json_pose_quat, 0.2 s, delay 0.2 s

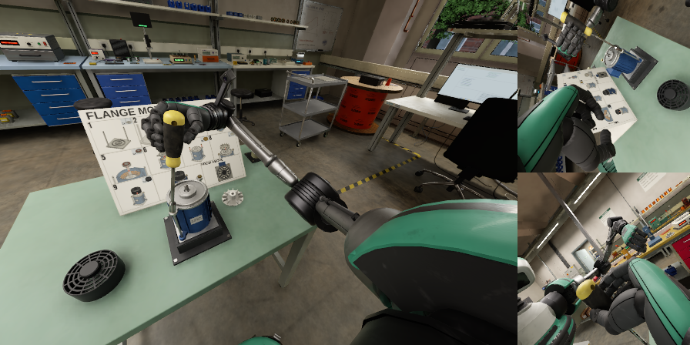R 439 -83 343, -93 36 -5, 32 89 33, 25, tips 16 25 124, 22 65 126, 4 64 124, -12 60 121, -27 61 109. L 520 231 306, 38 -4 -93, 10 100 -1, 7, tips 17 -31 107, 18 -63 108, 7 -43 74, -10 -40 66, -22 -39 60. Base. Head -33 32. Camera 137 -49 491, 62 -47 -63, -55 -83 8
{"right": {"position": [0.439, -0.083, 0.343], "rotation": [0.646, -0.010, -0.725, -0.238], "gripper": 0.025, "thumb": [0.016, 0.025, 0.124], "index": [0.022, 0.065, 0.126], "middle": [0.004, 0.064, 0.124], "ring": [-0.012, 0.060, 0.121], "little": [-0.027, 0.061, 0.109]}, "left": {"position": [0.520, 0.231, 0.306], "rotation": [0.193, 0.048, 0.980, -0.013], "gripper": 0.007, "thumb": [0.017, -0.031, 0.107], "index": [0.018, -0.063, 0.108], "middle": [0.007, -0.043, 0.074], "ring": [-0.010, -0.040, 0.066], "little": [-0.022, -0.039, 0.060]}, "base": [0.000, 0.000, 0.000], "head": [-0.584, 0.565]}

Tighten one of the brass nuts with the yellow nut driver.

{"right": {"position": [0.441, -0.056, 0.347], "rotation": [0.649, -0.056, -0.738, -0.175], "gripper": 0.010, "thumb": [0.018, 0.066, 0.106], "index": [0.020, 0.043, 0.118], "middle": [0.005, 0.053, 0.120], "ring": [-0.012, 0.056, 0.119]}, "left": {"thumb": [0.017, -0.030, 0.107], "index": [0.018, -0.062, 0.108], "ring": [-0.010, -0.040, 0.065]}}
